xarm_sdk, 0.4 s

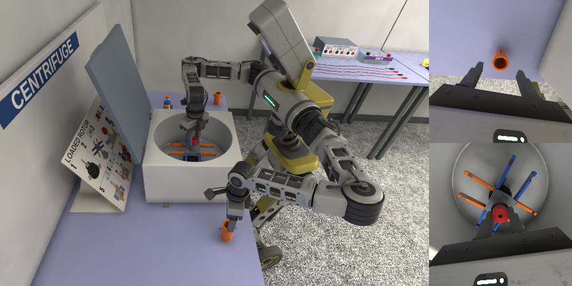R 387 -58 920, 0 0 -100, -89 -46 0, 32. L 358 291 864, 0 0 -100, -40 -92 0, 72. Base. Camera 644 702 1585, -32 -70 -64, -93 34 10
right.set_servo_cartesian([387.2, -57.5, 920.5, 179.9, 0.4, -62.4])
right.set_gripper_position(249)
left.set_servo_cartesian([358.3, 290.6, 864.0, 179.8, 0.0, -23.4])
left.set_gripper_position(558)
base.move(0.0, 0.0, 0.0)

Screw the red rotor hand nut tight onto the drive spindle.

right.set_servo_cartesian([389.2, -59.6, 920.4, 179.9, 0.2, -83.8])
right.set_gripper_position(334)
left.set_servo_cartesian([358.4, 290.4, 863.9, 179.8, 0.0, -23.4])
base.move(0.1, -0.1, 0.0)
